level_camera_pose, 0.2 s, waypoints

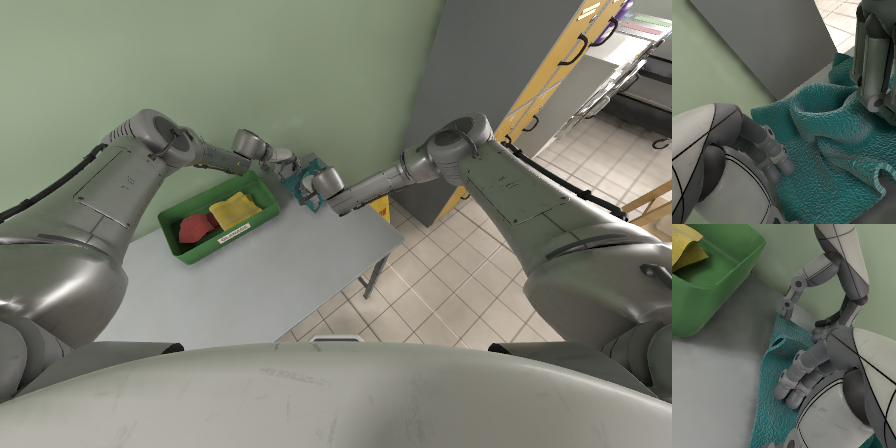R -94 674 532, -1 100 2, -51 -3 86, 41, tips 14 22 134, 25 79 136, 7 79 136, -11 80 132. L -187 671 662, 2 100 2, -78 2 -62, 44, tips 14 -20 134, 25 -80 135, 7 -80 135, -12 -82 132. Base. Head 0 57. Camera 1496, 0 84 54, 100 0 0
R476669383499600502449497586041t500500500i500500500m500500500r500500500 L453668415502600502422502438044t500500500i500500500m500500500r500500500 B500500500 E500500

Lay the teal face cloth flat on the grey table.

R476670383499600502449497586041i500500499
